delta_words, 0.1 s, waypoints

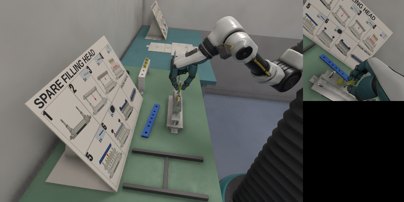R 120 331 553, -4 100 1, -99 -4 13, 5, tips 15 36 124, 24 57 125, 6 56 126, -10 43 56, -22 42 51. Base. Camera 470, 3 59 81, 100 -6 0

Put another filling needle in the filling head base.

R down 8 tipright 1 close 5t499511496i499494498m500495497r500499501l500500500 B500500500
